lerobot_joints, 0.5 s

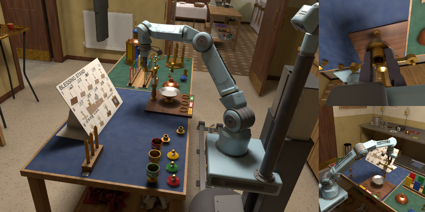R joints 49 40 41 61 -58 106 -46, 577 -291 243, 0 0 -100, -3 -100 0, 22. Torso joints 415. Base. Camera 331 1065 731, 9 -87 -48, -99 -14 6
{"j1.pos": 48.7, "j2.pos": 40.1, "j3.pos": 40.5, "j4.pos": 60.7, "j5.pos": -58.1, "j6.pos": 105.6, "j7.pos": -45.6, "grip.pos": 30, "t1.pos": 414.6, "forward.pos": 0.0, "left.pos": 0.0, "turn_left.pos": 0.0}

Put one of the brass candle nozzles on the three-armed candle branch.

{"j1.pos": 48.8, "j2.pos": 40.1, "j3.pos": 40.6, "j4.pos": 60.9, "j5.pos": -58.0, "j6.pos": 105.4, "j7.pos": -45.5, "grip.pos": 55, "t1.pos": 414.5, "forward.pos": 0.0, "left.pos": 0.2, "turn_left.pos": 0.0}
